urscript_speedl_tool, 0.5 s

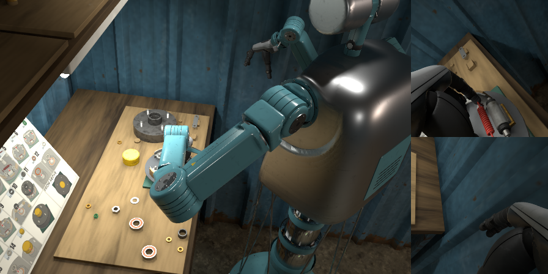R 253 709 1299, 0 100 0, -65 0 76, 96, tips 15 -12 123, 21 106 124, 4 106 125. L -4 887 946, 0 100 0, -10 0 -99, 43, tips 15 -7 124, 15 -87 125, 6 -43 69. Base. Camera 962, 5 63 77, 100 -7 0

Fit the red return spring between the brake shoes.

speedl(in_tool([0.000, 0.000, 0.000, 0.00, 0.00, 0.00]), a=5) # right
rq_move(0) # right
set_thumb([0.000, 0.000, 0.000]) # right
set_index([0.000, 0.000, 0.000]) # right
set_middle([0.000, 0.000, 0.000]) # right
speedl(in_tool([0.000, 0.000, 0.000, 0.00, 0.00, 0.00]), a=5) # left
rq_move(131) # left
set_thumb([0.000, 0.013, 0.000]) # left
set_index([-0.001, -0.013, 0.000]) # left
set_middle([0.000, 0.000, 0.000]) # left
set_base([0.000, 0.000, 0.000])
